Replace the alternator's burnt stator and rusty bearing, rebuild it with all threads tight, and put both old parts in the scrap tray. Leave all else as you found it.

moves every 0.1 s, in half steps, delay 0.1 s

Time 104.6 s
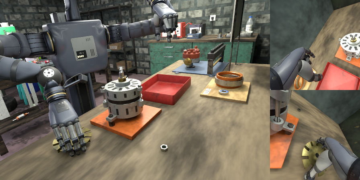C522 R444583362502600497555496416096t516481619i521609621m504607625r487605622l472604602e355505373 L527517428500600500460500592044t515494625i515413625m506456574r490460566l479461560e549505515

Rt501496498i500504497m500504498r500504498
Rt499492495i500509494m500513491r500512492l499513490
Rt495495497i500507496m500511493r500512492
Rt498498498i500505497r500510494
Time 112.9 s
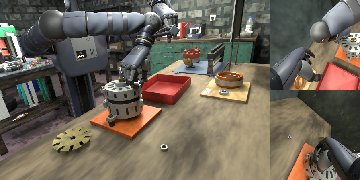C522 R498551383500600500435500424000t517536607i518559608m506543574r490540566l479539560e436497394 L527517428500600500460500592044t515494625i515413625m506456574r490460566l479461560e549505515

Rt502515490i503483489m500500497r500500497l500500497
Rt503521486i505478484m500500497r500500497
R500500500t503519487m500500497r500500497l501500497
Rt502520487i504477484m500500497r500500497
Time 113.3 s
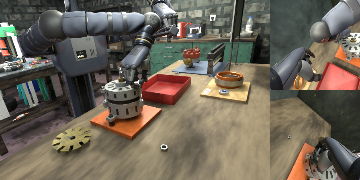C522 R498551383500600500435500424000t518537605i520558608m506543572r490540563l479539557e436497394 L527517428500600500460500592044t515494625i515413625m506456574r490460566l479461560e549505515

Rm500500497r500500497l501501498
Rt503520486m500500497r500500497l500500498
Rm500500497l500500498
R501502502500496500500i505478482m500500497r500501497l500500498
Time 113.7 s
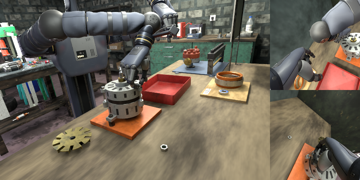C522 R498550383500600500435500424000t518537606i519557609m506544568r490540560l479540554e436497394 L527517428500600500460500592044t515494625i515413625m506456574r490460566l479461560e549505515

R502502499500470500500e481480490
R502502499500444500500m500501497l500501499e465464481
R502502499500434500500
R503502497502436499500r499501499l500501499
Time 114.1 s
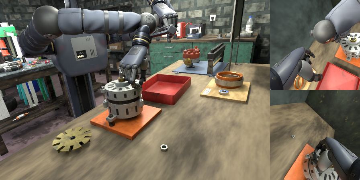C522 R498550383500600499452499412000t519537606i518558609m506544564r490541557l479540552e432493392 L526517428500600500460500592044t515494625i515413625m506456574r490460566l479461560e549505515

R504502499502458499500
R504502501500484500500
Rr500501499l500501499
hold
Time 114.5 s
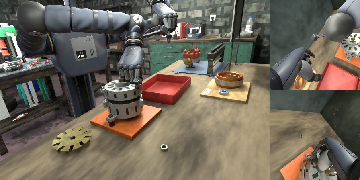C522 R498550383500600500481500402000t519537606i518558609m506545563r490542557l478541551e426491388 L526517428500600500460500592044t515494625i515413625m506456574r490460566l479461560e549505515

R504502501500494500500
R506502500500470500500e481492490
R506502500500446500500
R508502499500434500500
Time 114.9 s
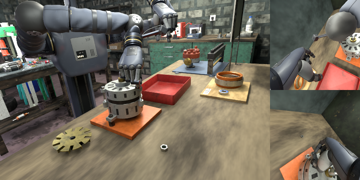C522 R498550383500600500490500400000t519537606i518558609m506545563r490542556l478542551e424490386 L526517428500600500460500592044t515494625i515413625m506456574r490460566l479461560e549505515

R509502501500434500500e450496473
R508502504500458500500
R508502504500484500500
hold
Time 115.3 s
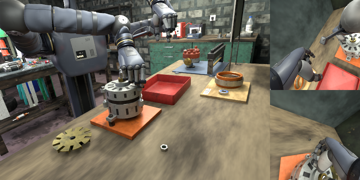C522 R498550382500600500532500405000t518537606i518558609m506545563r490542556l478542551e415489381 L526517428500600500460500592044t515494625i515413625m506456574r490460566l479461560e549505515

hold
R508502504502472499500
R508502505502442499500
R508502505500430500500e451510477
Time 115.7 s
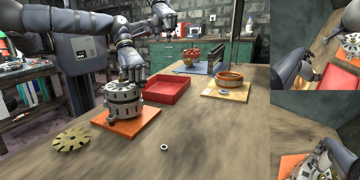C522 R498550382500600500540500409000t517537606i518558609m506545563r490542556l478542551e412489380 L526517428500600500460500592044t515494625i515413625m506456574r490460566l479461560e549505515

R507502508500434500500
R507502508500458500500
hold
hold
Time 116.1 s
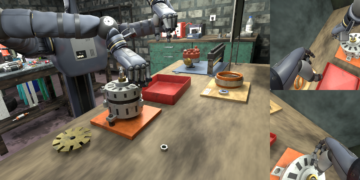C522 R498550382500600500575499434000t517537606i518557609m506545563r490542556l478542551e403492376 L526517427500600500460500592044t515494625i515413625m506456574r490460566l479461560e549505515

hold
Rt502511494i503487492
Rt501500500i500499500
Rt500498500i500501500
Rt501497500i500503500
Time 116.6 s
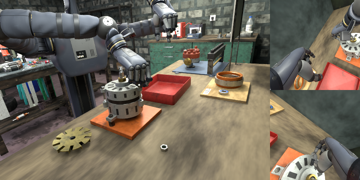C522 R499550383501600500576499435000t517537605i518558609m506545563r490542556l478542551e403492375 L526517428500600500460500592044t515494625i515413625m506456574r490460566l479461560e549505515

R503502503t500496500i499504499
Ri499504499m500499503r500499502l500499501
Rt500498501m500500506r500497503l501497503
Ri500501500m500500506r500498506l501498505
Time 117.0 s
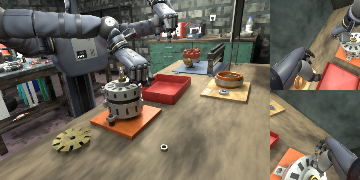C522 R500551383500600500576500435005t517533605i518562608m506544565r490542557l478541551e403492376 L527517428500600500460500591044t515494625i515413625m506456574r490460566l479461560e549505515

Rm500500506r500499504
Rm500499505r500500503l500500502
Rm500500502r500500502l500500503
Rm500500502r500500502
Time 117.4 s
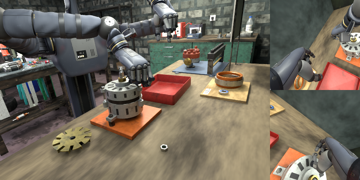C522 R499551383500600500576500435006t517532606i518563608m506543572r490540562l478539556e403492376 L527517428500600500460500592044t515494625i515413625m506456574r490460566l479461560e549505515

Rm500500502r500500502l500500503
R497498499i500499500r500500502
R494498494r500500502l501500501
R494498494500522500500
R497498497501560502500e541482519
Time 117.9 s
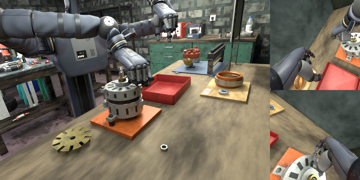C522 R499550383500600500576500435006t517532606i518562608m506543574r490540565l478539559e403492375 L527517428500600500460500592044t515494625i515413625m506456574r490460566l479461560e549505515

R501500502501586502500
R501500504500594500500
R499502504498596501500e580494544
R499500503500596500500
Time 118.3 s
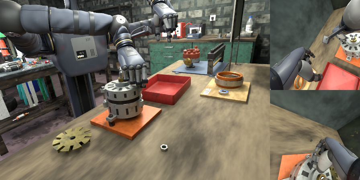C522 R498550383500600501529500404006t517532606i518562608m506543574r490540566l479539559e414489381 L527517428500600500460500592044t515494625i515413625m506456574r490460566l479461560e549505515

R499500503500596500500
R499504503501596502500e573518548
R501504502499574503500
R501500502498534501500e527502522
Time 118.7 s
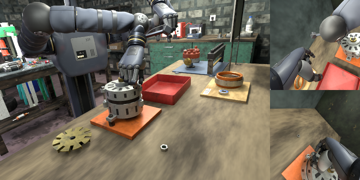C522 R498551383501600500458501409006t517532606i518562608m506543574r490540566l479539559e431491391 L527517428500600500460500592044t515494625i515413625m506456574r490460566l479461560e549505515

R498500501500508500500
R497498499
hold
Rt500505500i500495500
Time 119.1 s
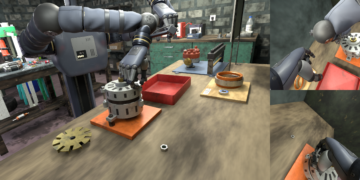C522 R498551383500600500444500417006t517532606i518562608m506543574r490540566l479539559e434492394 L527517428500600500460500592044t515494625i515413625m506456574r490460566l479461560e549505515

R502500499500498500500
R500500500500474500500i501494500
R497500499500432500500t500499500i500499499
R497500499500402500500t501502497i501494496m500500499r500500499l500500499e431474455
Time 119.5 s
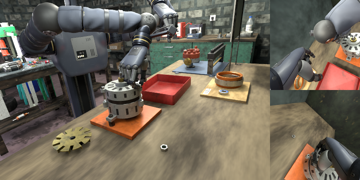C522 R498551383500600500451500413000t517536607i518559609m506543574r490540566l479539559e432491393 L527517428500600500460500592044t515494625i515413625m506456574r490460566l479461560e549505515

R499500498500394500500t501507495i502490494m500500497r500500497l500500497
R499498498500392500500t502511493i503487492e413488453
R502498499500392500500m500500497r500500497l501500497
R502498499500394500500t501512494i503486492m500500497r500500497
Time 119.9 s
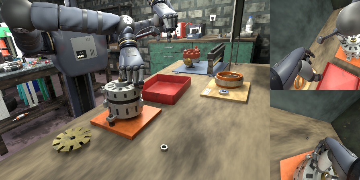C522 R498551382500600500526500403000t518536605i518557608m506543572r490540563l479539557e416487382 L527517428500600500460500592044t515494625i515413625m506456574r490460566l479461560e549505515

R502498499502394499500m500500497l501501498e421526463
R502498499499416498500m500500497r500500497l500500498
R501498502499458498500m500500497l500500498
Rt501511494i503488492m500500497r500501497l500500498
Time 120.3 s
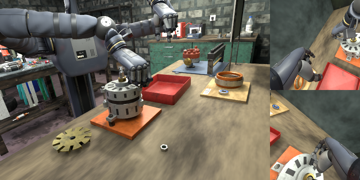C522 R499551382500600500584500446000t518536606i518557608m507543568r490540560l479540554e400492375 L527517428500600500460500592044t515494625i515413625m506456574r490460566l479461560e549505515

Ri503487492m500500497l500501498
Rt501512493i503487491
R501500502500486500500m500501498r499501499l500501499e496492501
R501500502500454500500l500501499
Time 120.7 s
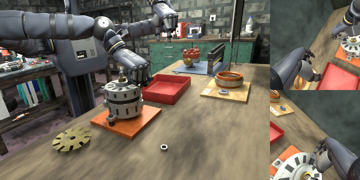C522 R499551382500600500587500451000t518536606i518557608m507543564r490541557l479540552e399492374 L527517428500600500460500592044t515494625i515413625m506456574r490460566l479461560e549505515

R501500502501430502500t501511494i503488492m500501499r500501499
R503500501500422500500t501509495i503489493m500501499r500502499l500501499
R503500501500420500500t501510494i503488492
R503500503500420500500t501512493i501487491e519572493
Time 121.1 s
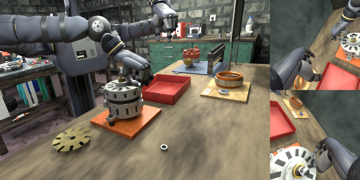C522 R499551382500600500600500494000t518536606i520557608m507545563r490542556l478542551e396497372 L527517428500600500460500592044t515494625i515413625m506456574r490460566l479461560e549505515

R503498503498414501500i499487492e540598500
R502500499500406500500e562586514
R500500500500400500500t502513493
R503502501498396501500
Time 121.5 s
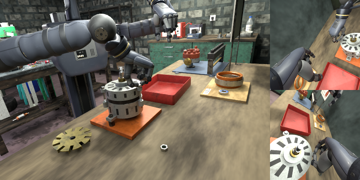C522 R499550382500600500583500555000t517536606i519556608m507545562r490543556l478542551e404515373 L527517428500600500460500592044t515494625i515413625m506456574r490460566l479461560e549505515

R503500501500424500500
R500500500500466500500
hold
Ri502488492
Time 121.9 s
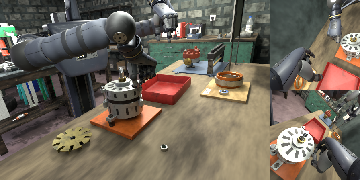C522 R500550383501600501543499590000t518535606i519556608m507545562r490543556l478542551e418516379 L527517428500600500460500592044t515494625i515413625m506456574r490460566l479461560e549505515

Rt501509496i501492495
Rt500505497i500495496
Rt501506497
R499502498
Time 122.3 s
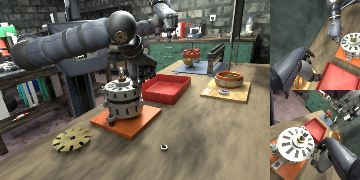C522 R499550383500600500543500590000t518535606i519556608m507545562r490543556l478542551e418516379 L527517428500600500460500592044t515494625i515413625m506456574r490460566l479461560e549505515

Rt501505498
Ri501494497
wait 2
Rt501503498i501496498
R497502499500508500500t500501500i500499500
R497502497500546500500t500499500i500501500
R496502495500584500500t500497500i500503500e412504464
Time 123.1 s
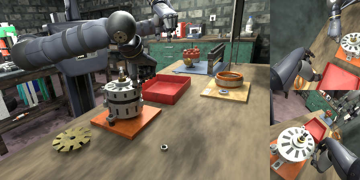C522 R499550383500600500545500589000t518536606i519557608m507545562r490543556l478542551e417516378 L527517428500600500460500592044t515494625i515413625m506456574r490460566l479461560e549505515

R495500498500598500500t500496501i500503500
R497498499501598497500t500498500
R500498500501594497500e443472484
R498500501501588497500
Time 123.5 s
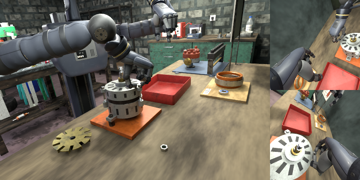C522 R499551382499600500591501541006t518532606i518561608m507545562r490543556l478542551e401515372 L526517428500600500460500592044t515494625i515413625m506456574r490460566l479461560e549505515

R498500501500588500500
R497500503500590500500i499501499m500499504r500499504l500498503
R499498503500590500500
R500498500502596499500r500499502l501499502
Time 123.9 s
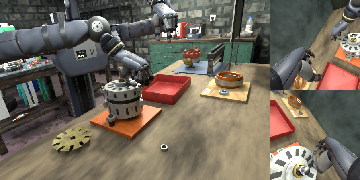C522 R498551382499600500597501476005t518532606i518561608m507545563r490542557l478541551e396507371 L527517428500600500460500592044t515494625i515413625m506456574r490460566l479461560e549505515

R500498500500604500500r500500501
R499500503500610500500m500500503r500500502l501500502
R499500504500610500500m500499505r500499505l500500503e588486536
R501500504500610500500t500500501m500500506l500500503
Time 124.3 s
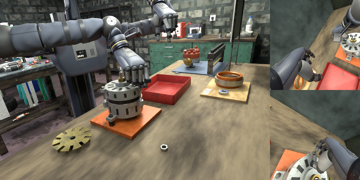C522 R498551382500600501553500415005t518532606i518561607m507544567r490542560l479540554e408504375 L527517428500600500460500592044t515494625i515413625m506456574r490460566l479461560e549505515

R501500504499610503500m500500502r500498503l500500503e590472555
R499502504501608504500m500500502r500500502e588442568
R499498504501606502500t500502500i500498501m500500503r500500502l501499503e578438574
R499496503500572500500t500505500i501496501e551464552
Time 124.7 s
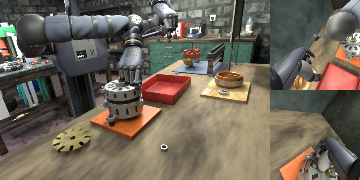C522 R498551383500600500475500403005t518532607i518562607m507544572r490540565l478540558e427497386 L527517428500600500460500592044t515494625i515413625m506456574r490460566l479461560e549505515

Ri501495500
R499500498500468500500i501495500
R499500496500420500500t500498499i500498499
R499500496500398500500t501503497i501495497m500500498r500500498l500500498e425476452
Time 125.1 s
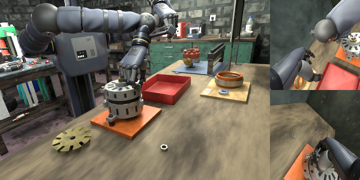C522 R498551383500600500454500411000t518536607i519558609m507544575r490540566l479539560e431492392 L527517428500600500460500592044t515494625i515413625m506456574r490460566l479461560e549505515

R499500498500392500500t501508494i502491494m500500497r500500497
R500500500500390500500t501511494i502490494m500500497r500500497l501500497e410494452
R500500500502392499500t501511495i502489494m500500497r500500497
R500498500502394499500i501489494m500500497r500500497l501500497e416518460
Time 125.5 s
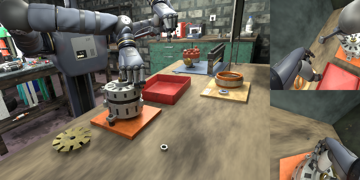C522 R498551382500600500532500405000t518536605i520557608m507544572r490540563l479539557e414488381 L527517428500600500460500592044t515494625i515413625m506456574r490460566l479461560e549505515

R501498502500396500500m500500497r500500497
R503500501499402498500m500500497r500500497l500500498e441518479
R501500502500412500500m500500497r500500497l500500498
R501500502500420500500
